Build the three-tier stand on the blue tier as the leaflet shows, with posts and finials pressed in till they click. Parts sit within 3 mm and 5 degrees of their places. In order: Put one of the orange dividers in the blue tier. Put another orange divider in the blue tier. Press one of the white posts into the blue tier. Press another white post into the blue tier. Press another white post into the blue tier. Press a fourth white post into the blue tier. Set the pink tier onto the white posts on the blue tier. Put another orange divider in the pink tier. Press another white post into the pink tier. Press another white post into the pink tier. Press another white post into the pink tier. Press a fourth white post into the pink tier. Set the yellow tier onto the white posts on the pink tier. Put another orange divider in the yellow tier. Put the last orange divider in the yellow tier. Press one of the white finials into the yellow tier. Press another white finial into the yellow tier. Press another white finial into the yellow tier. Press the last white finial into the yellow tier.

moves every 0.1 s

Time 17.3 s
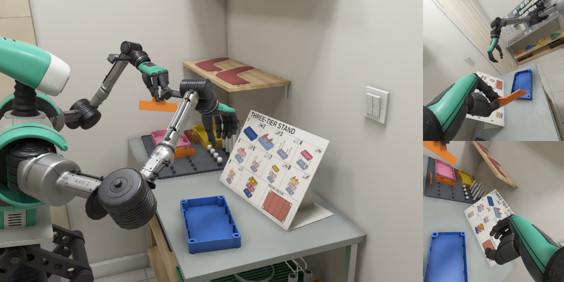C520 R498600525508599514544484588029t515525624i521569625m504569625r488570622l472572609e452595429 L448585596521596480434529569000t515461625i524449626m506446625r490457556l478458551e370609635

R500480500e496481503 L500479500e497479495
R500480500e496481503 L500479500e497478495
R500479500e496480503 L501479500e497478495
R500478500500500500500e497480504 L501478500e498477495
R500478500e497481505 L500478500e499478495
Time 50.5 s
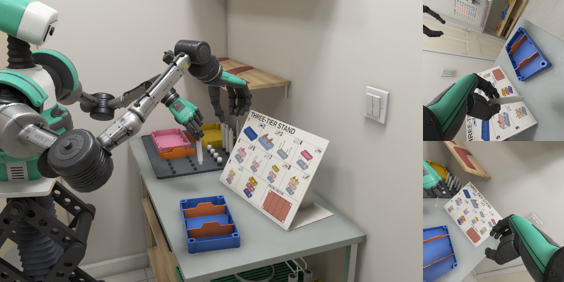C520 R505576502510599511566485573030t515525624i521569625m504569625r488570622l472572609e433574428 L480616577549584525456498590012t515467624i523442626m506440625r490458557l478458552e388604637

L496500443500511500500
L496499443499511500500
L495499442499512501500
L495499442500512501500
L495499443500512501500
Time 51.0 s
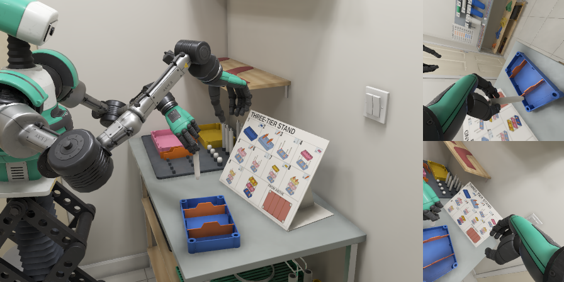C520 R505576502510599511566485573030t515525624i521569625m504569625r488570622l472572609e433574428 L478616547552584515475497597012t515467624i523442626m506440625r490458557l478458552e402608623

L496499443499512500500
L498501445499511500500
L502503447499511500500
L512508454499510501500
L525515462499509501500
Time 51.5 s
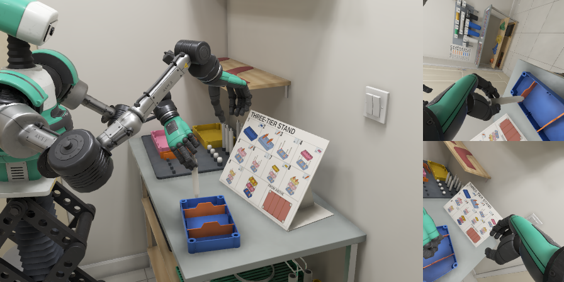C520 R505576502510599511566485573030t515525624i521569625m504569625r488570622l472572609e433574428 L480617520553585505495498600012t515467624i523442626m506440625r490458557l478458552e414608605

L535521469499507500500
L541524473499507500500t499493498m500503499
L542524476499507500500
L542524477499506500500
L535521480499505500500
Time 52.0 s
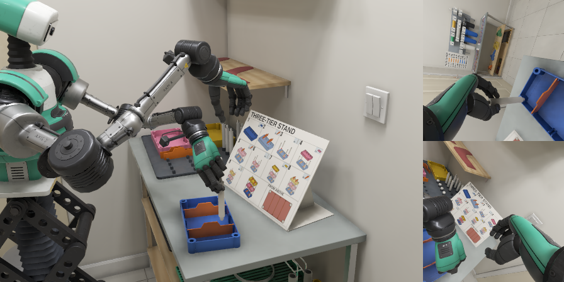C520 R505576502510599511566485573030t515525624i521569625m504569625r488570622l472572609e433574428 L500629505552586499507498600012t514467624i523442626m506439625r490458557l478458552e422603588

L525515485499504499500e510485476
L515508492499502499500e507488488
L507503498e503493497
hold
hold
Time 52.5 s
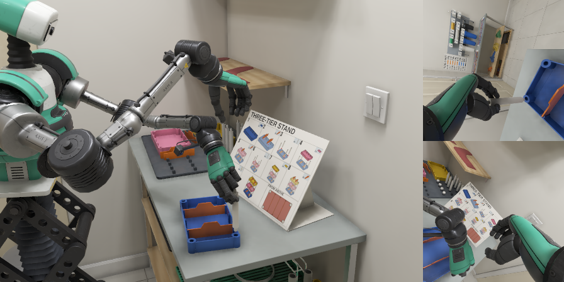C520 R505576502510599511566485573030t515525624i521569625m504569625r488570622l472572609e433573428 L507633501552585496511498599012t513467624i523442626m506439625r490458557l478458552e425597581

hold
hold
L501501501499500500500
L501503502498500501500t501493498e501500504
L501504503497500501500e501499506
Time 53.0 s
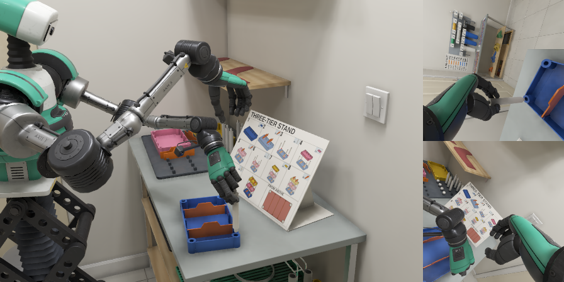C520 R505576502510599511566485573030t515525624i521569625m504569625r488570622l472572609e433574428 L508634501552586495510500599012t514467624i523442626m506439625r490458557l478458552e425598582

L502503503497500501500e501498506
L501502502
hold
hold
hold
L500499500
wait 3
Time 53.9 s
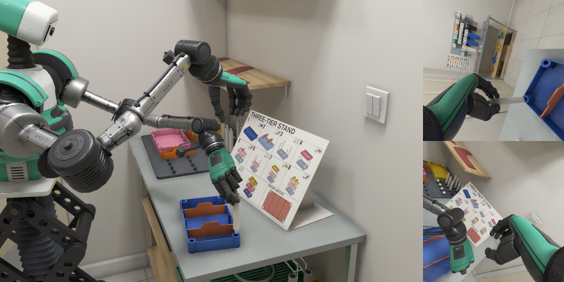C520 R505576502510599511566485573030t515525624i521569625m504569625r488570622l472572609e433574428 L508635502551586493510502599012t514467624i523442626m506439625r490458557l478458552e426597583

Lt502494498i500504498m500504498
L499500500
hold
L499500500
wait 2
L500500500500500499500
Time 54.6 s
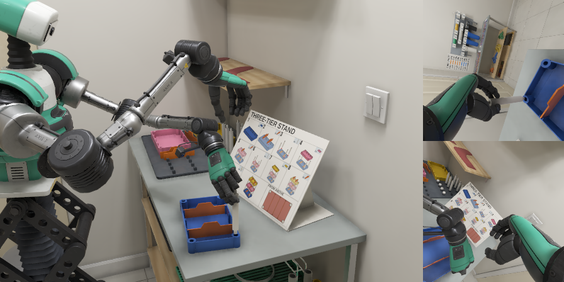C520 R505576502510599511566485573030t515525624i521569625m504569625r488570622l472572609e433574428 L508635502551586493510502599011t515468624i524443625m506440625r490458557l478458552e425597583

L499500500501500499500
L499500500502500499500
L499500499502500499500
L499501499501500499500
L499503499
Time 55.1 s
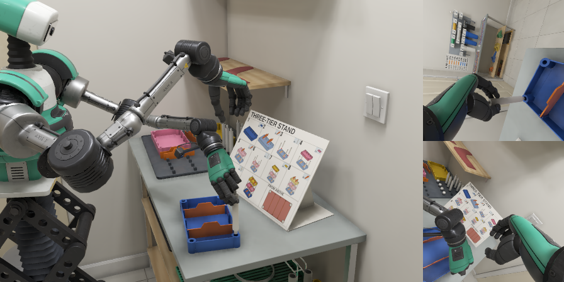C520 R505576502510599511566485573030t515525624i521569625m504569625r488570622l472572609e433574428 L508635502552585495510500599011t515468624i524443625m506440625r490458557l478458552e425597583

L500504500
L500504500
L500504500
L500504500
L500503500
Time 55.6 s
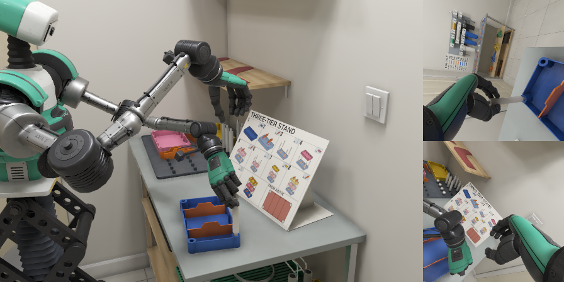C520 R505576502510599511566485573030t515525624i521569625m504569625r488570622l472572609e433574428 L508638502553585495510500599011t515468624i524443625m506440625r490458557l478458552e425598583

hold
hold
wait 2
L499502500t501488497i498505499m500506498
L499505500t502481494i498508497m500509496
L500506500t502480494i498509497
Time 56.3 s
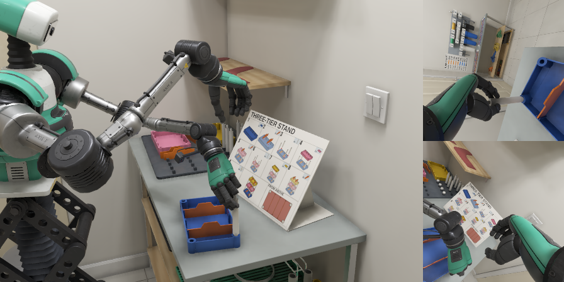C520 R505576502510599511566485573030t515525624i521569625m504569625r488570622l472572609e433574428 L507639501553585495510500599011t515467624i524443625m506440625r490458557l478458552e425599583

L500505500m499510496r500499499l501500499e501498502
L500505500500500499500e502496503
L500507501l500500499e501497503
L500509501
L500512501
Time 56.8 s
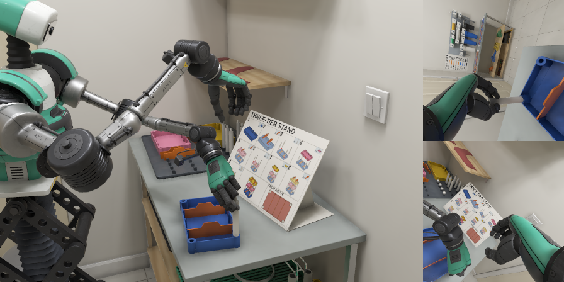C520 R505576502510599511566485573030t515525624i521569625m504569625r488570622l472572609e433573428 L507640501554584494511500599009t513466624i524444625m505440625r490457556l478458551e425597583

L500513502
L501513502
hold
L501511501
L501506502
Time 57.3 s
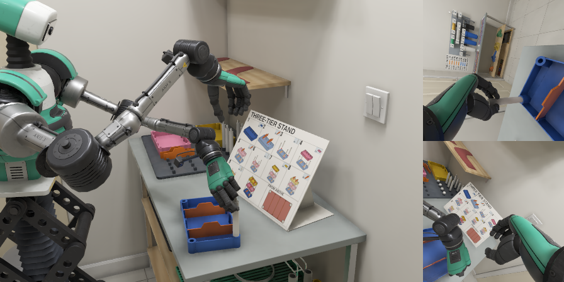C520 R505576502510599511566485574030t515525624i521569625m504569625r488570622l472572609e433574428 L507641501554584494511500599009t512466624i523445625m505440625r490457556l478458551e425598583

L501500502
L501497501
L501495500
L500493500
L500493500
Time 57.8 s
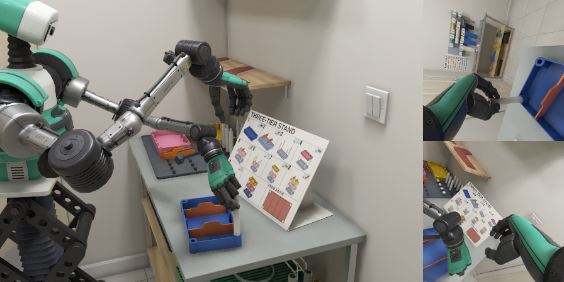C520 R505576502510599511566485573030t515525624i521569625m504569625r488570622l472572609e433574428 L508639501553585495511500599009t513466624i524444625m505440625r490457556l478458551e426597584

hold
hold
hold
hold
L499499500t502482493i498508497m500510496
hold
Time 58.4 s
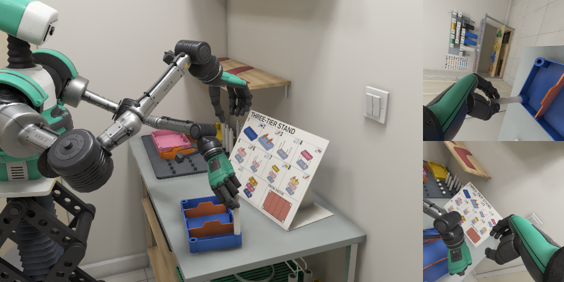C520 R505576502510599511566485573030t515525624i521569625m504569625r488570622l472572609e433573428 L508639502553585495511500599009t513466624i524444625m506440625r490457556l478458551e426597584

hold
hold
hold
L500503500t501490497i499505498m500506498
L500505500t500499500i500501500m500501500
L499504500t500501500i500499500m500499500
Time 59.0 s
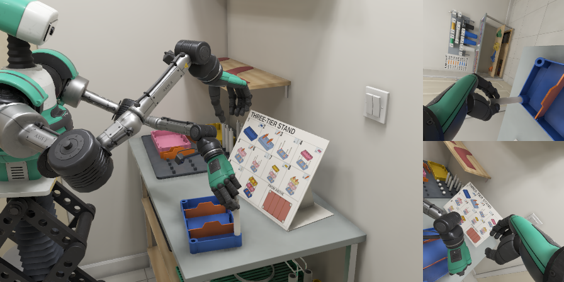C520 R505576502510599511566485573030t515525624i521569625m504569625r488570622l472572609e433573428 L508640502553585495510500599011t513467624i524444625m506439626r490457556l478458551e425597584

Lt500501500i500498500m500498500
Lt500501500i500498500
Lt500502500i500497500m500498500
Lt501508500i500490500m500493499r500502502l500501501
L499498500t501508500i500489500m500492499r500501504l501502505
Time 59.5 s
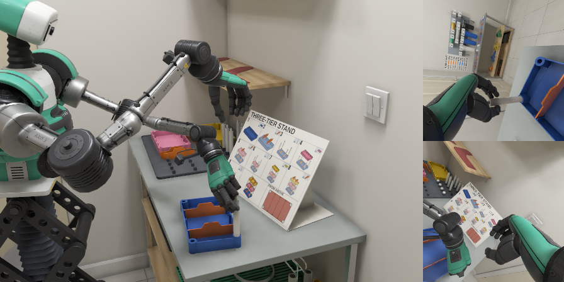C520 R505576502510599511566485573030t515525624i521569625m504569625r488570622l472572609e433573428 L507640502553585495510500599023t514473624i524436625m506433625r490458557l478459552e425597584

L497495501t501506500m500494500r500503505l500501504
L493488502t501502500r500501506l501501503
L488481503t501501500m501500500l500500502
L483477508500499500500r500499503
L479478516500497500500r500500502l500500502
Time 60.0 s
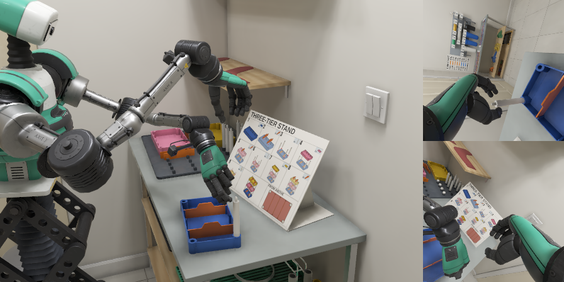C520 R505576502510599511566485573030t515525624i521569625m504569625r488570622l472572609e433573428 L502632504553584495510500600032t515477624i524430625m507430625r490459564l478460557e425597589

L477485528501494500500r500500502
L476492539501492500500l500500502
L479498548500490500500
L483500552500489500500l501500501e479504546
L490500554501489500500l501500501
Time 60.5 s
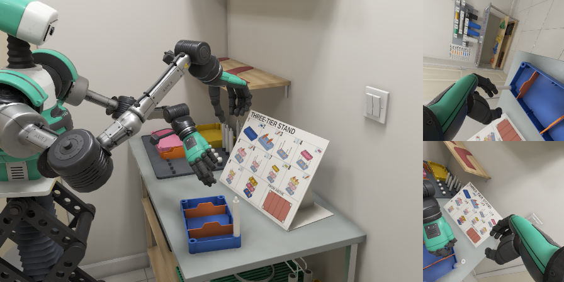C520 R505576502510599511566485573030t515525624i521569625m504569625r488570622l472572609e433574428 L491629526554584503494500600032t515477624i524430625m507430625r490460566l479460559e417601611

L496500555501489500500
L501500556500489500500
L503501557500489500500
L504500558501489500500
L504500557501489500500
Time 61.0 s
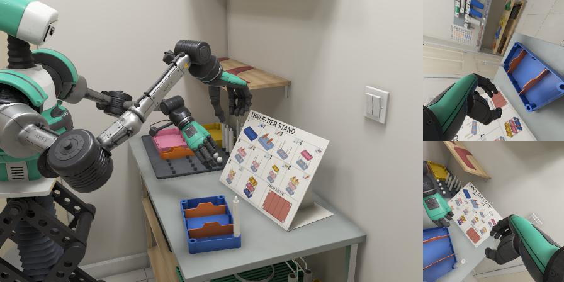C520 R505576502510599511566485573030t515525624i521569625m504569625r488570622l472572609e433574428 L491629552553584513477500597032t515477624i524430625m507430625r490460566l479460559e404599629

L504500557501489500500
L504500557500489500500
L504500557500489500500
L504500556501489500500
L504499556501489500500
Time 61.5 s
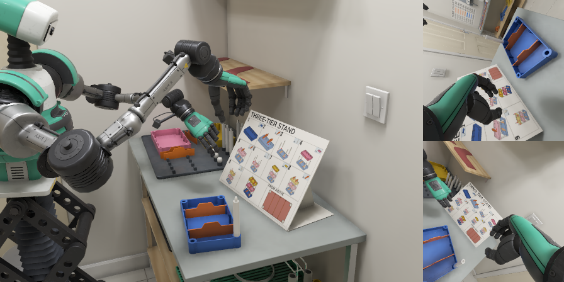C520 R505576502510599511566485573030t515525624i521569625m504569625r488570622l472572609e433574428 L493629584549584524457499590032t515477624i524430625m507430625r490460566l479460559e393594641

L504500557501489500500
L504500557500489500500
L504500557500489499500
L504500557501489499500
L504499556501489500500e488488509
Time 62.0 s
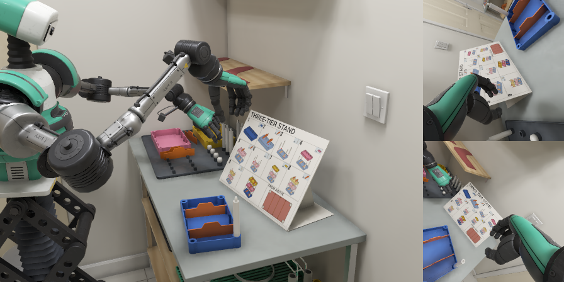C520 R505576502510599511566485573030t515525624i521569625m504569625r488570622l472572609e433574428 L494629614544583534440499580032t515477624i524430625m507430625r490460566l479460559e383589648

L505500556500489500500e491489507
L508501555500489499500e495492505
L514503553501489500500
L520505551501490500500
L524507548500491500500
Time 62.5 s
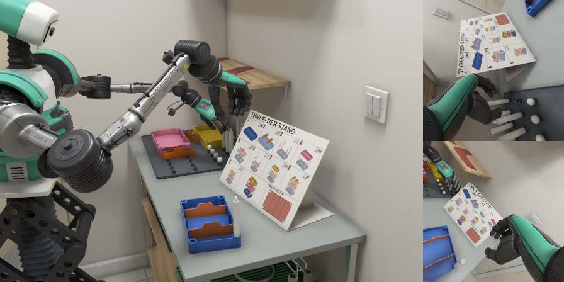C520 R505576502510599511566485573030t515525624i521569625m504569625r488570622l472572609e433574428 L501631642537583542426499568032t515477624i524430625m507430625r490460566l479460559e383586649

L526507546500492499500
L522506537501493499500
L515504525501495499500
L508502513
L503501505500499500500
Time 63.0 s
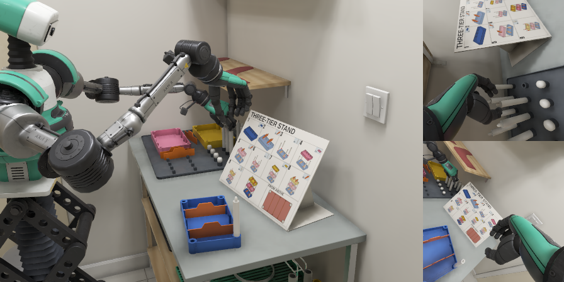C520 R505576502510599511566485573030t515525624i521569625m504569625r488570622l472572609e433574428 L509633657534583545421500561032t515477624i524430625m507430625r490460566l479460559e391588644

hold
hold
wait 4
L501499500
hold
hold
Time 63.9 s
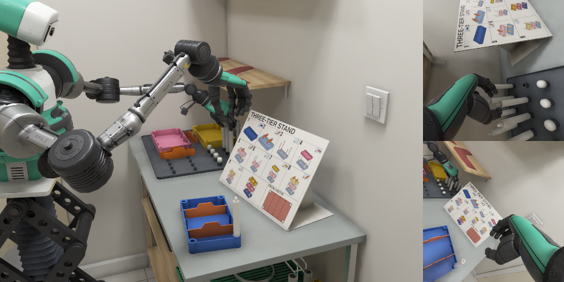C520 R505576502510599511566485573030t515525624i521569625m504569625r488570622l472572609e433574428 L509633657534583545420500560032t515477624i524430625m507430625r490460566l479460559e392588644

hold
L501504501
L502508502
L503513504500500499500
L505516507
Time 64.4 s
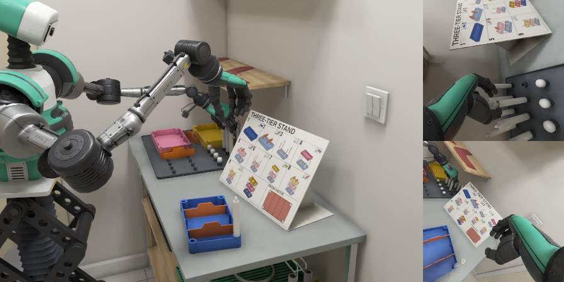C520 R505576502510599511566485573030t515525624i521569625m504569625r488570622l472572609e433574428 L510636658534583545420500561032t515477624i524430625m507430625r490460566l479460559e393590643

L506518509
L507517508
L506513507
L504509504
L501504502
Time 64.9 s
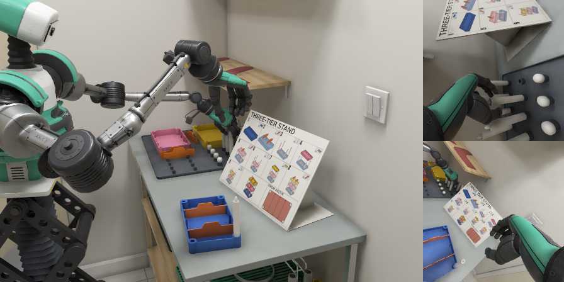C520 R505576502510599511566485573030t515525624i521569625m504569625r488570622l472572609e433574428 L513644662534582545420500560032t515477624i524430625m507430625r490460566l479460559e398592639

L500501501
hold
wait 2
Lt500495500i500505500m500505500
hold
Li500505500m500505500
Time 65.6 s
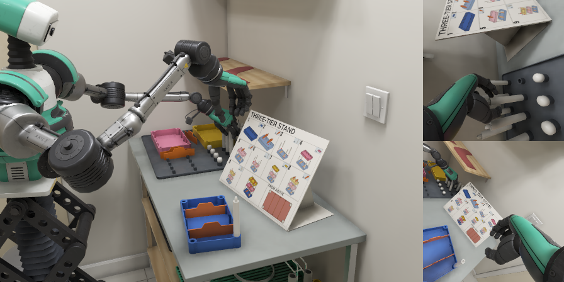C520 R505576502510599511566485573030t515525624i521569625m504569625r488570622l472572609e433574428 L513644662535582545420500560025t515473624i524434625m507433625r490460566l479460559e398592639

Lt500496500i500505500m500505500
Lt500496500i500505500m500505500
Lt500496500i500505500m500505500
Lt500496500i500505500m500505500
Lt500498500i500505500m500505500
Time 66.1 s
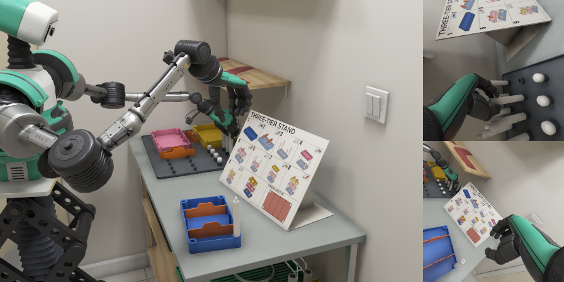C520 R505576502510599511566485573030t515525624i521569625m504569625r488570622l472572609e433574428 L513644662535582545420500560014t515469624i524440626m507440626r490460566l479460559e398592639

Lt500499500i500502500m500501500
Lt500494498i499502499m499502498r500500499
Lt501491498m499503498r500500497l500500497
Li499502499
Lt501492498i499504499m500504499r500500497
